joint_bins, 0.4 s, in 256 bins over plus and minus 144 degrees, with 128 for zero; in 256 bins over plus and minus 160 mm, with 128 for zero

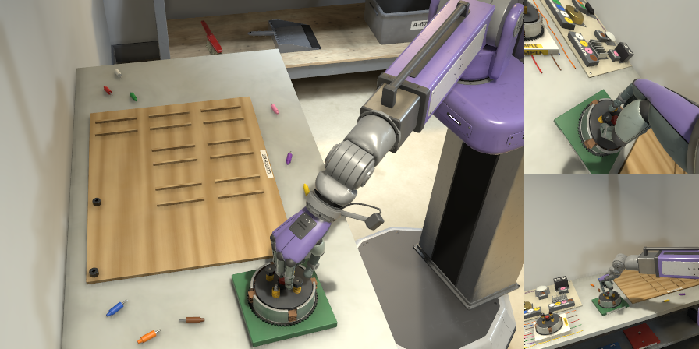R joints -29 85 60 -15 -51 25, 624 295 953, -1 -1 -100, 98 18 -2, 11, tips 15 26 122, 15 69 123, 7 36 83, -8 31 76, -18 32 68. Torso joints 705. Base. Camera 997 916 1847, -32 -67 -67, -90 43 0

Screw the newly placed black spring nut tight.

135 128 157 161 118 69 31 128 128 128 128 128 128 128 129 129 128 128 128 128 128 130 128 128 128 128
